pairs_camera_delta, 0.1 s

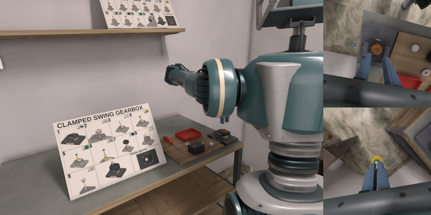R 548 49 1052, 6 95 30, -100 4 5, 5. L 347 73 1070, 6 95 31, -85 21 -48, 26. Base. Camera 530, -6 -95 -30

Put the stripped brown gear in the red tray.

R: position x=+0 y=+0 z=+0 rotation rx=+0.1 ry=+0.0 rz=+0.0 grip=-5 | L: position x=+0 y=+7 z=+2 | base forward=+0 left=+0 turn_left=+0.0
